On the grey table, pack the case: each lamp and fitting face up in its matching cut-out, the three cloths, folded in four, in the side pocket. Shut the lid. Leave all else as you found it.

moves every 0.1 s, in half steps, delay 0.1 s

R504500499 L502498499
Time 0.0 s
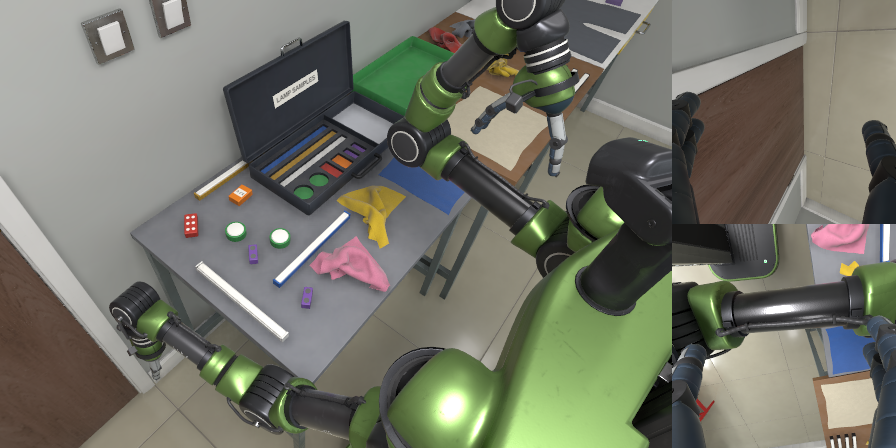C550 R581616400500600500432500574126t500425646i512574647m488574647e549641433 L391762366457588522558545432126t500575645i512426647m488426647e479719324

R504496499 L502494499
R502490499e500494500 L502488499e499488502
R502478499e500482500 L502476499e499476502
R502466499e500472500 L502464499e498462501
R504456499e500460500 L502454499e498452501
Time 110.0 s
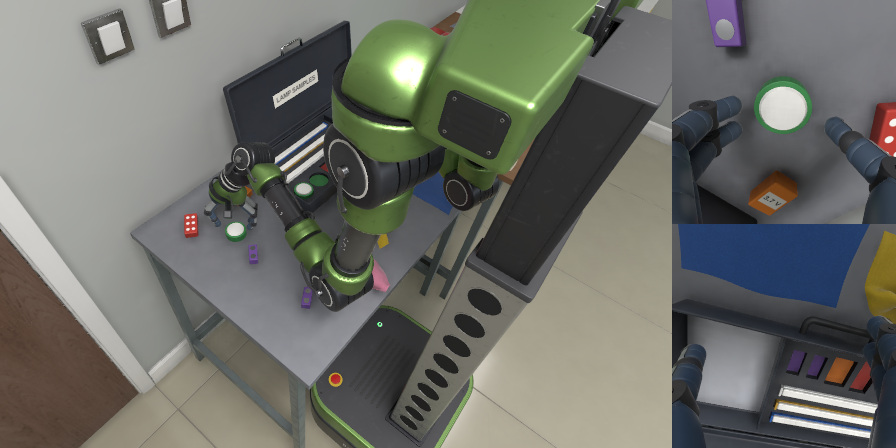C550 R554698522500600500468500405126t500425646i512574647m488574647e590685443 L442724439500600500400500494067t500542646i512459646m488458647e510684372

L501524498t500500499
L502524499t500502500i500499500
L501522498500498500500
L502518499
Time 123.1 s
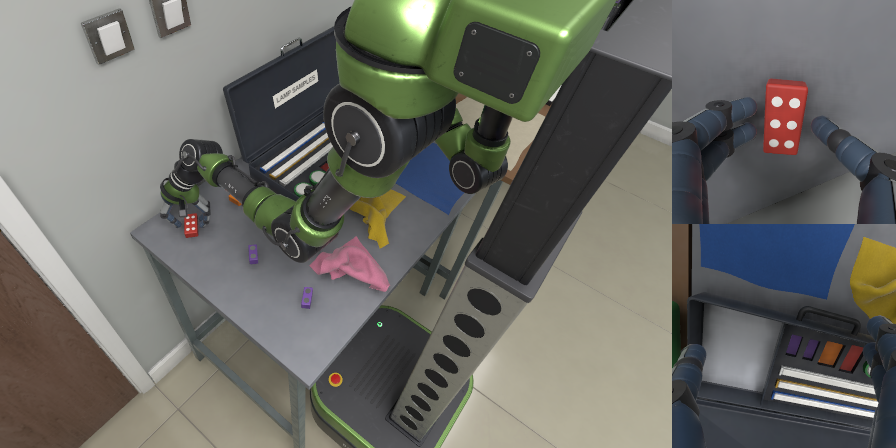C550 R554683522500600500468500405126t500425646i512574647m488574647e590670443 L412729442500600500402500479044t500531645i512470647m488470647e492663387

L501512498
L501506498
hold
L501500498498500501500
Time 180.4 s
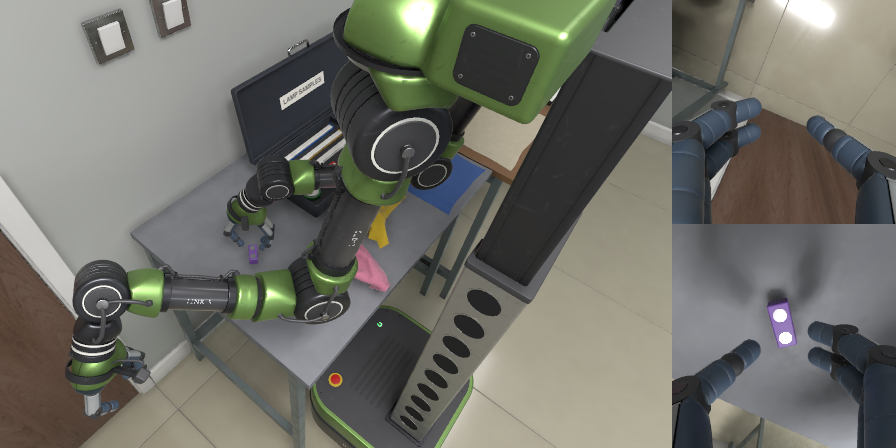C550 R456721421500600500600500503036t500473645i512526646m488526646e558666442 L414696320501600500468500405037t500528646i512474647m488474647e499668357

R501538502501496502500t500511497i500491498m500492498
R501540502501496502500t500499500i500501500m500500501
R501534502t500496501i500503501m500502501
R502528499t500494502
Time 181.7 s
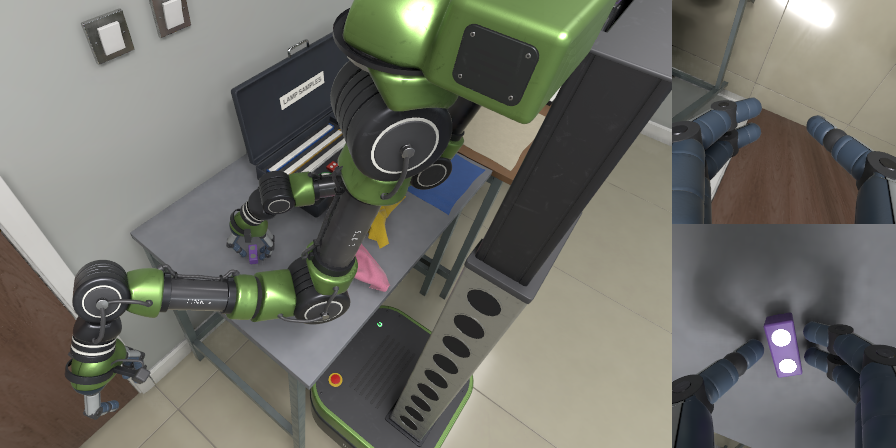C550 R456731421499600500600501506028t500477645i512522647m488522647e558665442 L414696320501600500468500405037t500528646i512474647m488474647e499668357

Rt500505500i500494500m500495500
Rt500505500i500495500m500495500
Rt500505500i500494500m500495500
Rt500499500i500497500m500501500
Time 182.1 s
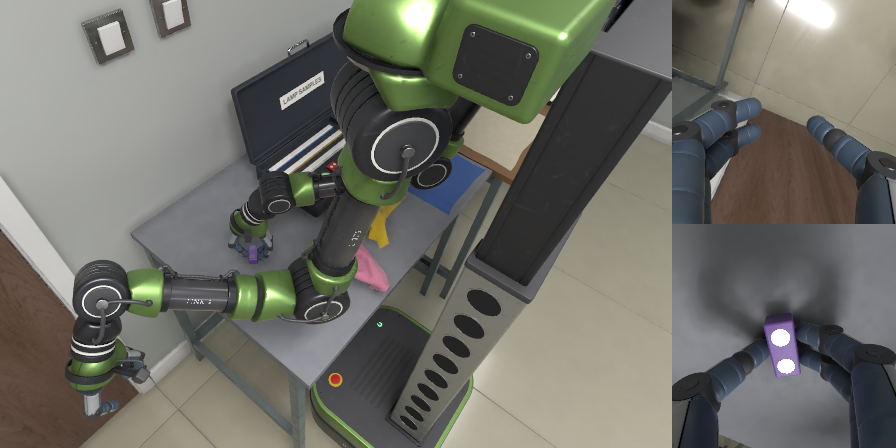C550 R456731421499600500600501506019t500481646i512517647m488518647e558665442 L414696320501600500468500405037t500528646i512474647m488474647e499668357

Rt500505498i500495498m500496498
Rt500511495i500492496m500491496
Rt500516493i500489495m500488496
Rt500515494
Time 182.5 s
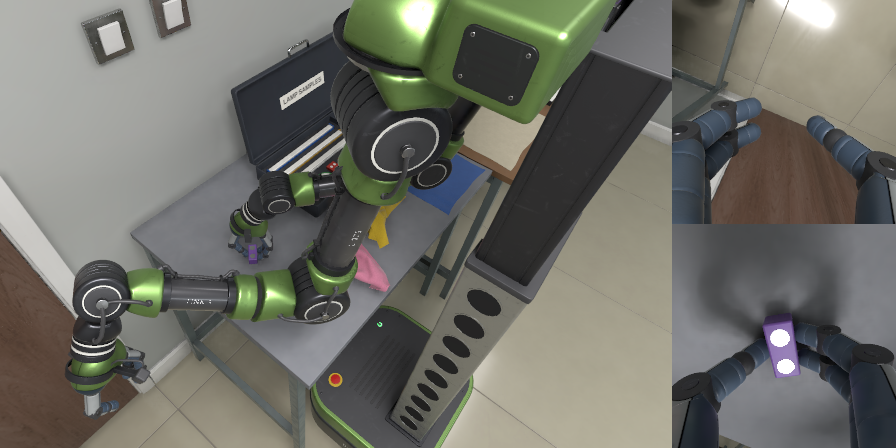C550 R456731421499600500600501506017t500482645i512516646m488517646e558665442 L414696320501600500468500405037t500528646i512474647m488474647e499668357

hold
hold
Rt500513495
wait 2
R502492499
R504484499500502500500
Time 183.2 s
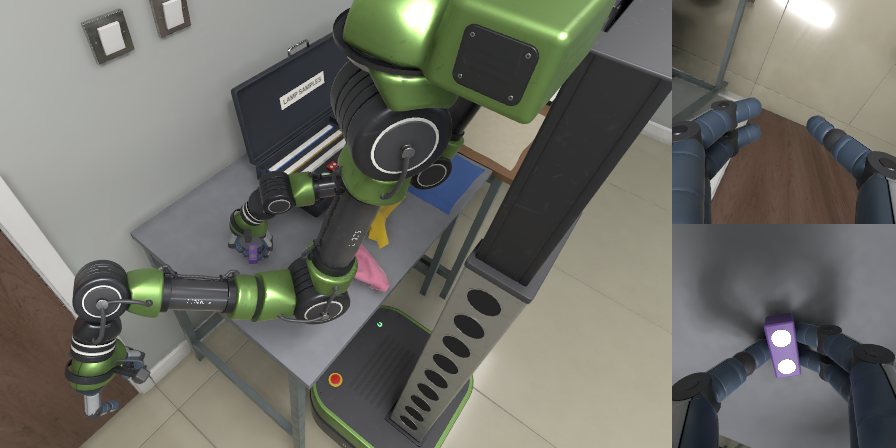C550 R456731421499600500600501506017t500483644i512516646m488517646e558665442 L414696320501600500468500405037t500528646i512474647m488474647e499668357

R507470502500504500500
R510458507499510498500
R522448519499518498500
R534442532499526498500
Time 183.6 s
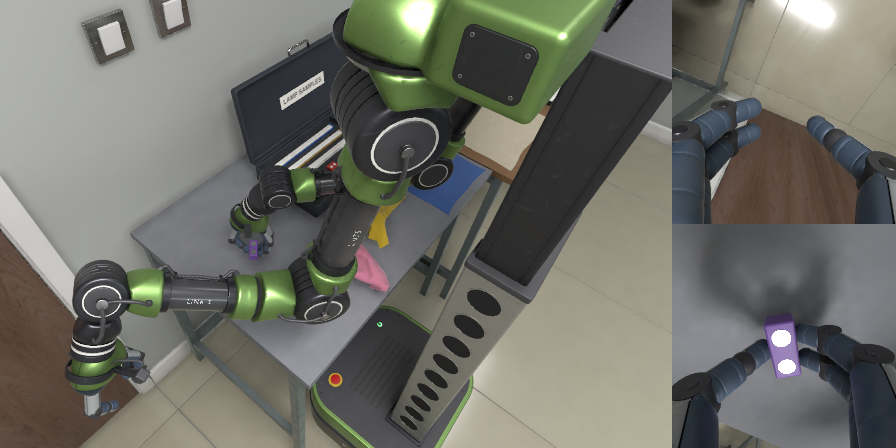C550 R457725422500600500600500501017t500483644i512516646m488517646e559666443 L414696320501600500468500405037t500528646i512474647m488474647e499668357

R549440546500534500500
R558440556500540500500
R562444563500544500500
R563454565499546498500
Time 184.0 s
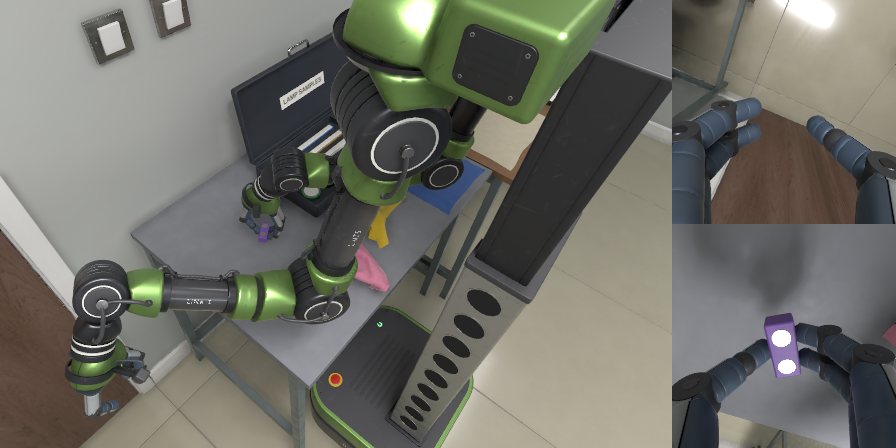C550 R466715431500600499598500479017t500483644i512516646m488517646e568668445 L414696320501600500468500405037t500528646i512474647m488474647e499668357

R559468566501546498500
R555482567501546498500
R553492566502544499500
R553496566502544499500
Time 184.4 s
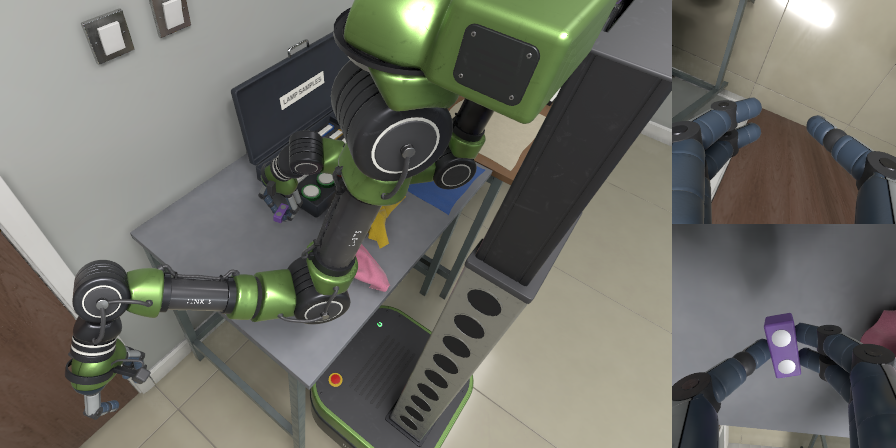C550 R476711443500600499588500453017t500483644i512516646m488517646e576670447 L414696320501600500468500405037t500528646i512474647m488474647e499668357

R553498566502544499500
R551498566502546499500
R551500566500546500500
R551500566500546500500
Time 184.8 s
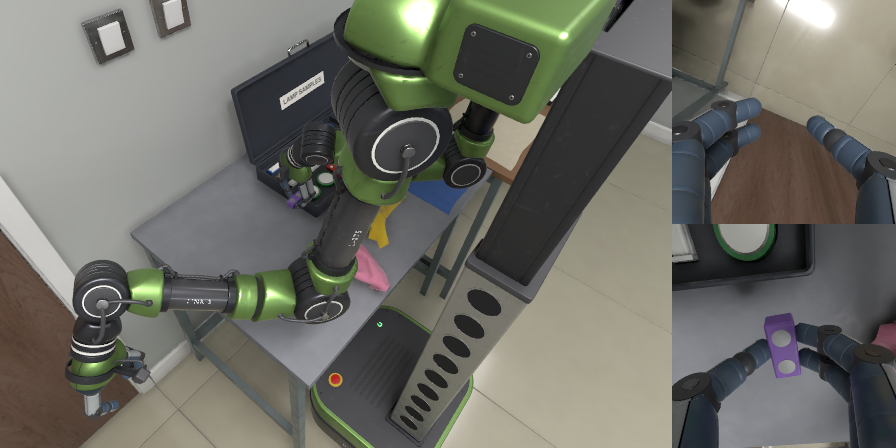C550 R484710454500600500572500431017t500483644i512516646m488517646e582670449 L414696320501600500468500405037t500528646i512474647m488474647e499668357

R551500566500544500500
R551500566501544498500
R551498566501544498500
R553498566501546498500
